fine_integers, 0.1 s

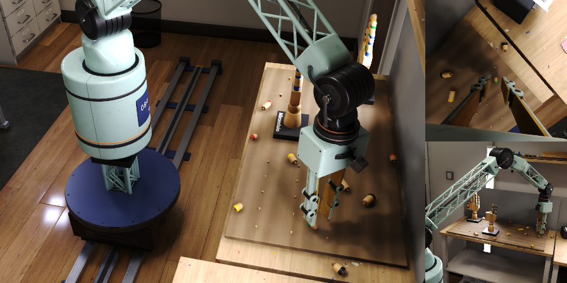R 772 -577 81, 0 0 -100, -78 -63 0, 33. Base. Camera 690 -1370 917, -16 75 -64, 98 21 0
77204,-57724,8149,-28339,13557,2,3325,0,0,0

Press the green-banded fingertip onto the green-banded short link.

77210,-57754,8167,-28311,13618,-17,3325,1,12,0
